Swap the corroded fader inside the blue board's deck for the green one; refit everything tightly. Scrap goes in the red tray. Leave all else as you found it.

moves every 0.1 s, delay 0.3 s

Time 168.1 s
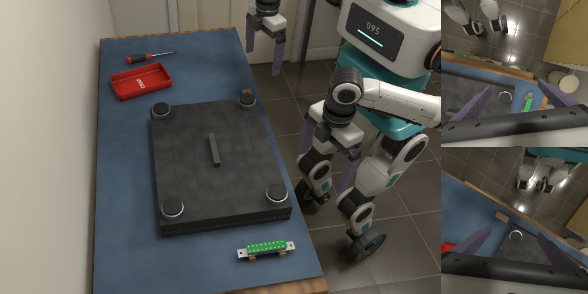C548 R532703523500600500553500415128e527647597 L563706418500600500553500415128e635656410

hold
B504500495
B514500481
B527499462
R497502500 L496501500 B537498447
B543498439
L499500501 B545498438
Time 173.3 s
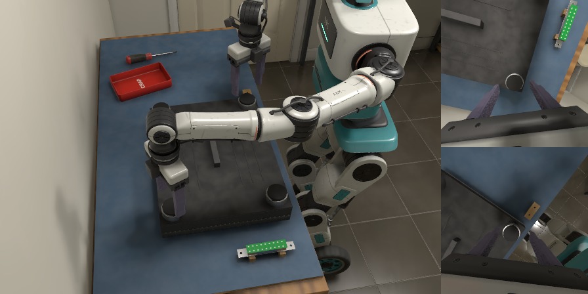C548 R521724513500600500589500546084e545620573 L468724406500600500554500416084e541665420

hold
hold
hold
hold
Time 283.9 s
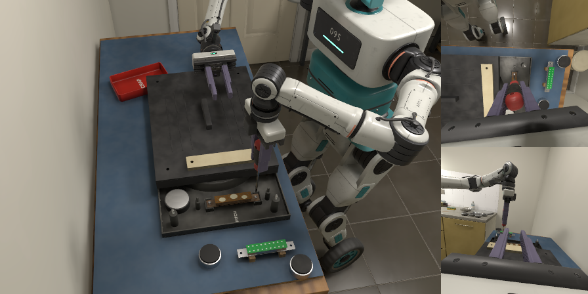C548 R501699478517505402401500483032e509673613 L524711426500600500518500402032e593661400

L500500500
hold
hold
hold
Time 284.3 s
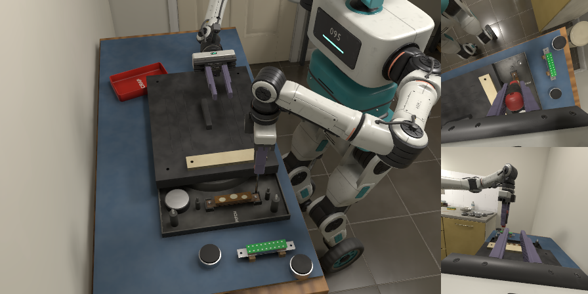C548 R501699478517505402401500483032e509673613 L524713426500600500497500400032e593662399

hold
L500503501500503500500
L501506501500506500500
L501508500500506500500
L501507500500505500500
L501508500
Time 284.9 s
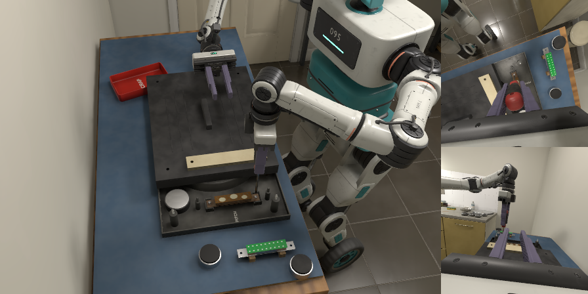C548 R501699478517505402401500483032e509673613 L524713426500600500494500400032e593663399

L500510500500497500500
L500507500500477500500
L500503500500455500500
L500503499500444500500e501497500
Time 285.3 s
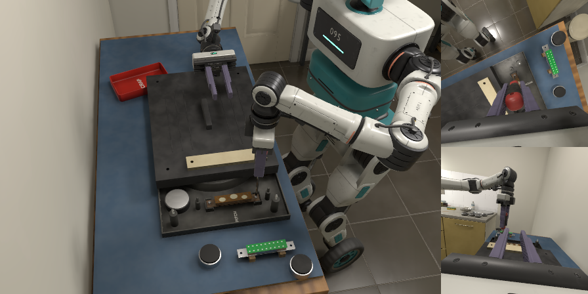C548 R501699478517505402401500483032e509673613 L525717426500600500489500401032e593665399

L500503499500441500500
L501503500500441500500
L501503500500441500500
L501503500501441500500
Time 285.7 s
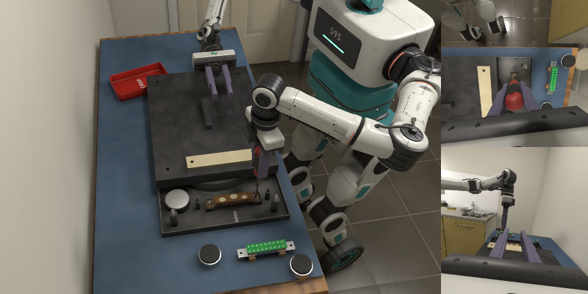C548 R501699478517505402401500483032e509673613 L525717426500600500552500414032e593664399

L500503499501441500500e501496500
L500503500501441500500
L500503500500441500500
L500503501500441500500
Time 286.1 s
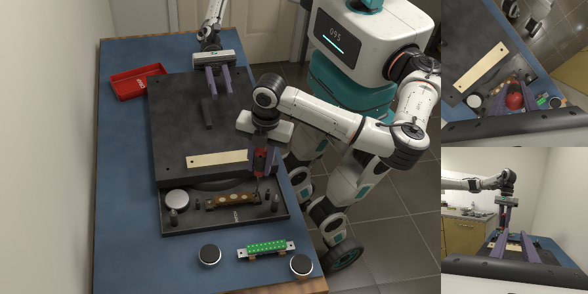C548 R501699478517505402401500483032e509673613 L525717426499600500599500485032e594663399

L500503500501441500500
L500503500501441500500
L500503500501441500500e501496500
L500503501500441500500
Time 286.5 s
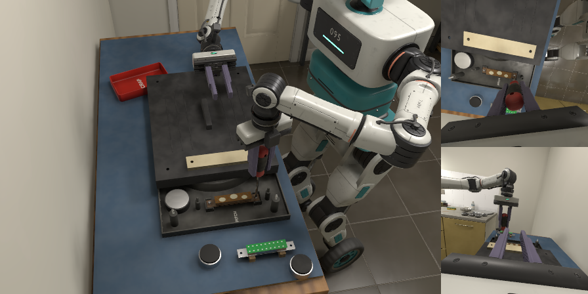C548 R501699478517505402401500483032e509673614 L525717426500600499575500566032e594662399

L500503501500441500500
L500503501500442500500
L499503500501442500500
L499503500500441500500e500495501
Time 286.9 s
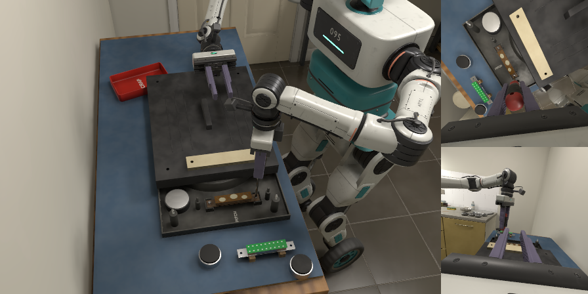C548 R501699478517505402401500483032e509673614 L525717426500600500498500600032e594660399

L499503500500441500500
L500503500500441500500
L500503500500441500500
L500503500500441500500
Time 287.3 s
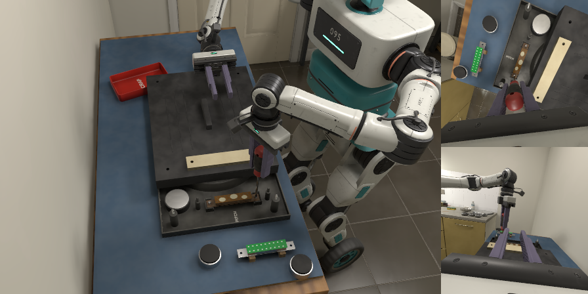C548 R501699478517505402401500483032e509673613 L525717426500600500422500563032e594658399

L500503500500441500500
L500503499500441500500e501494501
L500502499500445500500
L500499499500465500500
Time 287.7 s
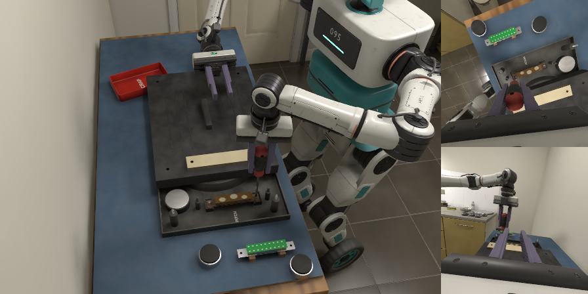C548 R501699478517505402401500483032e509673613 L525717426500600500402500481032e594657400

L500496500500491500500
L500495500500522500500
L500496500500547500500
L500499500500558500500
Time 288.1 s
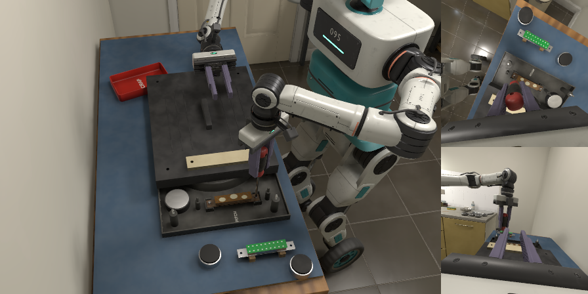C548 R501699478517505402401500483032e509673614 L524717426500600500431500427032e595655400

L500500501500559500500
L500500500500559500500
L500500500500560501500e499501500
L500500500500560501500
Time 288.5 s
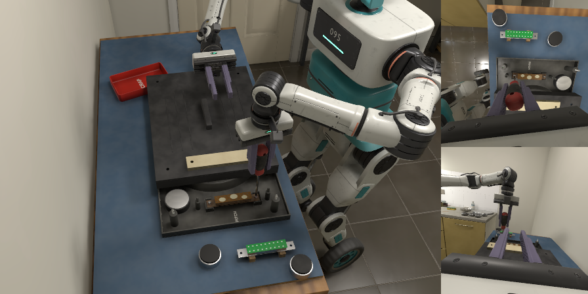C548 R501699478517505402401500483032e509673614 L525716426500600500401500487032e594657400

L501499500500560500500
L501500500500559500500
L500500500500559500500
L500500500500560500500
